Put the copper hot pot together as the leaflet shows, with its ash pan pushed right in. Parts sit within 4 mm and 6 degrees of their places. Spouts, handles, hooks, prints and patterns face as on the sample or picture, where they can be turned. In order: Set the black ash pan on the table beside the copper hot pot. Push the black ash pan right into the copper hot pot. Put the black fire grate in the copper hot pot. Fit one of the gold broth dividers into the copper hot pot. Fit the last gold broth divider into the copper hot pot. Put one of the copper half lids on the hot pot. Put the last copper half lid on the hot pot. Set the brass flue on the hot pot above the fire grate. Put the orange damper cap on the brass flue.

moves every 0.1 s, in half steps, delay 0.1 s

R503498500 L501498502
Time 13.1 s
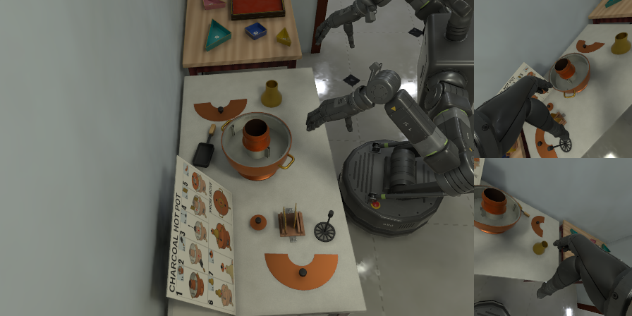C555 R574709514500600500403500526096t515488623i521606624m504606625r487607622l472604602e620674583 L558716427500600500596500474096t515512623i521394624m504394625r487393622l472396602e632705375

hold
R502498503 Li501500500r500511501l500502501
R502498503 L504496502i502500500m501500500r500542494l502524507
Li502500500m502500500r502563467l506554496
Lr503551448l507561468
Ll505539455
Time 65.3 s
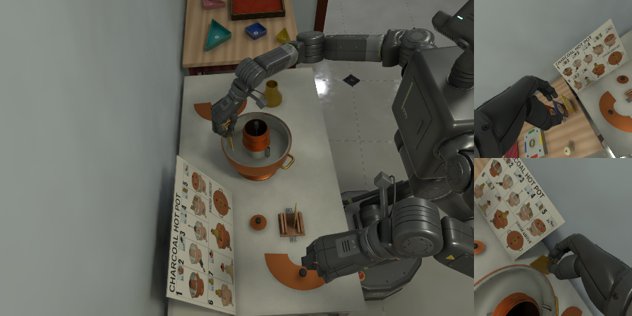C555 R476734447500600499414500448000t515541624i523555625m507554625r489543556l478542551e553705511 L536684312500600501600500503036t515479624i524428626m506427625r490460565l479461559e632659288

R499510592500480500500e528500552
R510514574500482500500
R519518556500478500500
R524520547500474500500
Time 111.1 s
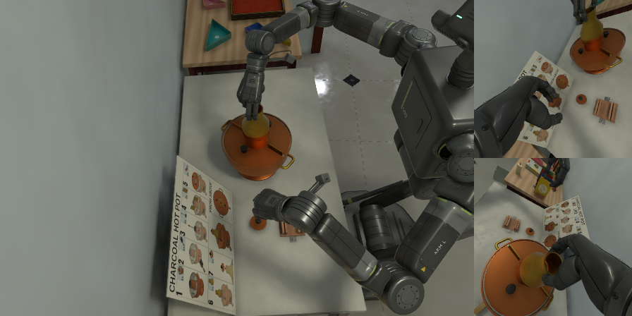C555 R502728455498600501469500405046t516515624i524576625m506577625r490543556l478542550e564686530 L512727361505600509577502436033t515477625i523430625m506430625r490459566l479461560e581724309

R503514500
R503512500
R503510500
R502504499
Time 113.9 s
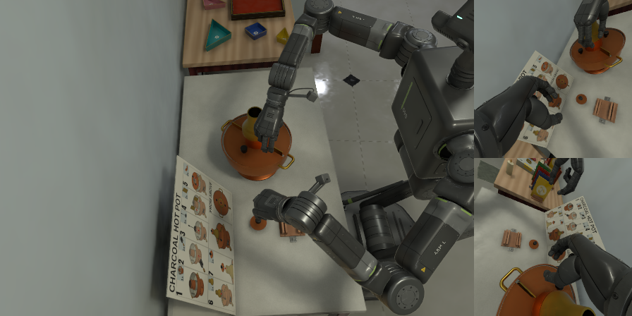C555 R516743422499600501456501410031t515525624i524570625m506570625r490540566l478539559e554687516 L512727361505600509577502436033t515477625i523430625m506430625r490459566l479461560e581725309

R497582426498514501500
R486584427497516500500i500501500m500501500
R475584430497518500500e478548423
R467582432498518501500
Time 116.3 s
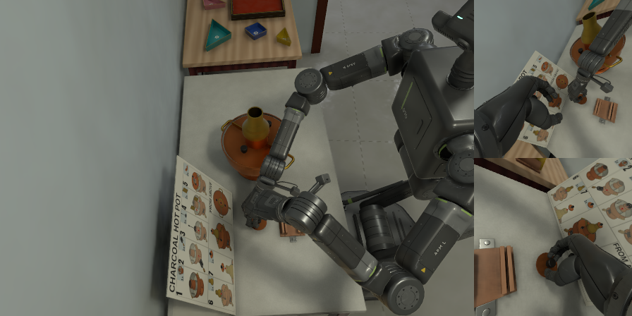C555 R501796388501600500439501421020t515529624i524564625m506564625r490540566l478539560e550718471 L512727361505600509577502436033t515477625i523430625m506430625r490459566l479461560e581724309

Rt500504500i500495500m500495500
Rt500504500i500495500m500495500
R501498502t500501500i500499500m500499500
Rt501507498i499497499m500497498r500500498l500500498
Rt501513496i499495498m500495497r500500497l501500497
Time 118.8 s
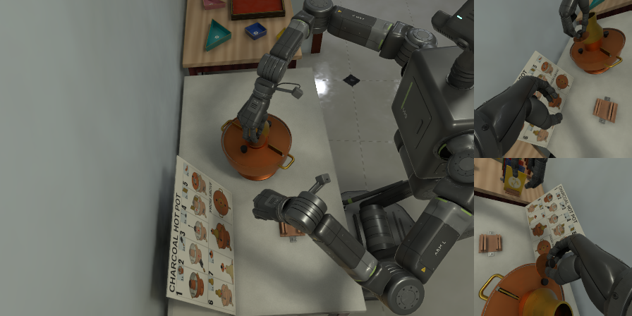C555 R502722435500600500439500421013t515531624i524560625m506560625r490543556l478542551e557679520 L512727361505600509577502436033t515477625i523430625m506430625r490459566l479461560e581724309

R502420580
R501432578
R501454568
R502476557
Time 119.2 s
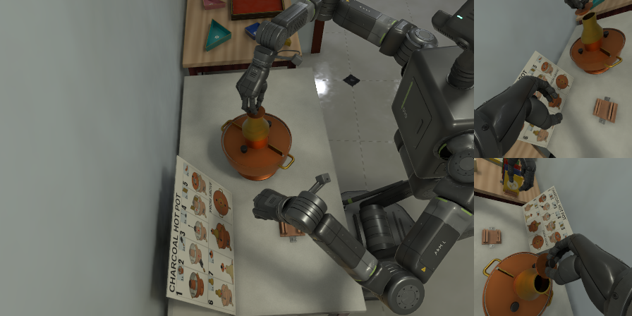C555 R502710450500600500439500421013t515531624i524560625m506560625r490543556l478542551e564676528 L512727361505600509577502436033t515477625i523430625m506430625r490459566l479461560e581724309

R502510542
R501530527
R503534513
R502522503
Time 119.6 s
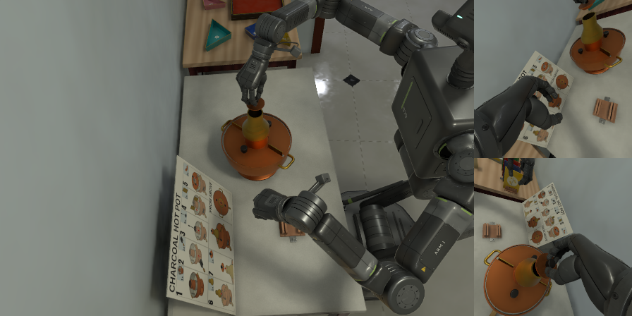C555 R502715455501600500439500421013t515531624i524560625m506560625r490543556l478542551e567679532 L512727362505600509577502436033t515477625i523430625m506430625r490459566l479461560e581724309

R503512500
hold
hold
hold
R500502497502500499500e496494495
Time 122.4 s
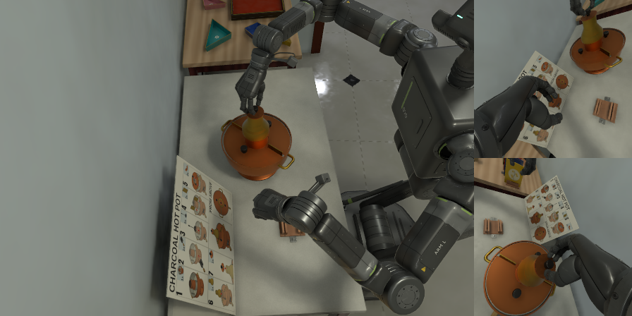C555 R501720455503600502439503421026t515526624i524566625m506566625r490542559l478541553e565680531 L512727361505600509577502436033t515477625i523430625m506430625r490459566l479461560e581724309

R503410500t500485500i499516500m501516500r500500503l500500503
R503396500t500482500i500517500m501517500r500500502l500500502e495454484
R502390499t500482500i500518500m500518500r500500502e494450479
R502390499i500512500e493450475
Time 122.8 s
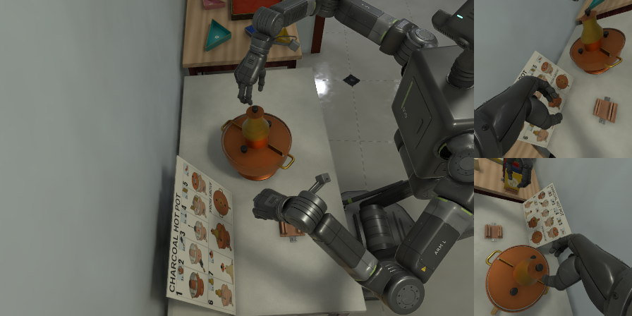C555 R501699455503600502439503421067t514505625i524588626m507588625r490541564l478540558e565671528 L512726361505600509577502436033t515477625i523430625m506430625r490459566l479461560e582724309

R503396500r500500502l501500501e494452474
R503404500m500502500r500499501
R503418500
R503436500l500499501
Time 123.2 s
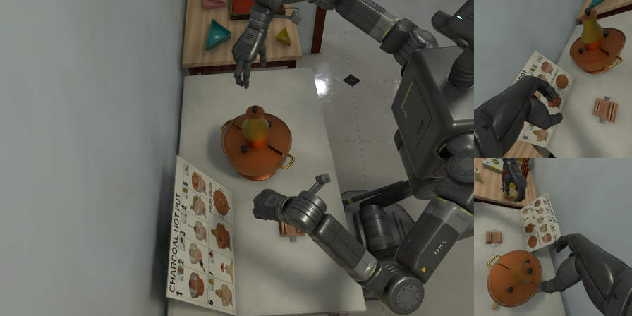C555 R501682455503600502439503421080t514499624i524594626m506594625r490540566l479540559e564663523 L512727361505600509577502436033t515477625i523430625m506430625r490459566l479461560e581724309

R501456502
R501472502
R501486502
hold
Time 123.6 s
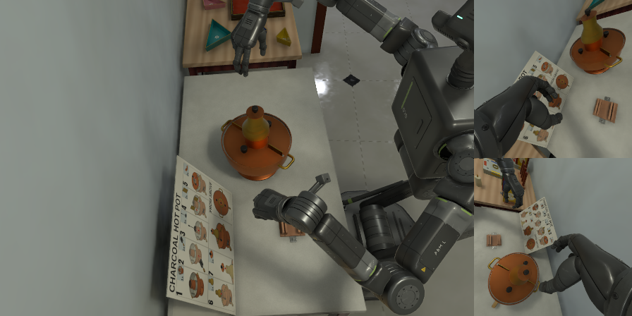C555 R501674455503600502439503421080t514499624i524594626m506594625r490540566l479539560e563660521 L512727361505600509577502436033t515477625i523430625m506430625r490459566l479461560e581724309

hold
hold
hold
hold
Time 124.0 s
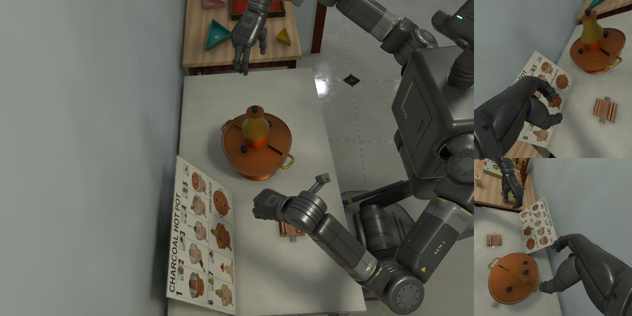C555 R501673455503600502439503421080t514499624i524594626m506594625r490540566l479539560e563660521 L512727361505600509577502436033t515477625i523430625m506430625r490459566l479461560e581724309

hold
hold
hold
hold
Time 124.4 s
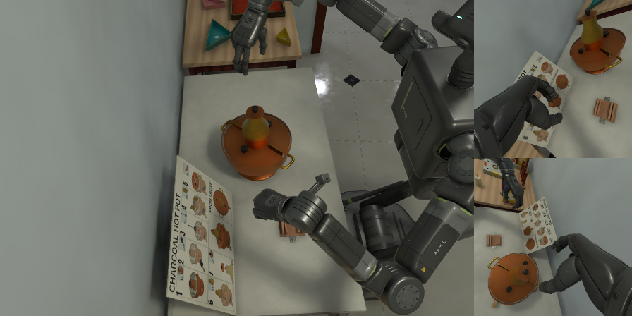C555 R501673455503600502439503421080t514499624i524594626m506594625r490540566l479539560e563660521 L512727361505600509577502436033t515477625i523430625m506430625r490459566l479461560e581724309

done
